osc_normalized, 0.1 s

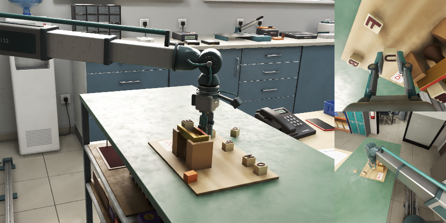R 727 -427 55, 0 0 -100, -79 -61 0, 29. Base. Camera 196 -1323 469, 39 87 -31, 92 -40 3

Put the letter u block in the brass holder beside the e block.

[-0.027, -0.016, 0.099, 0.000, 0.000, 0.219, 0.66, 0.000, 0.000, 0.000]
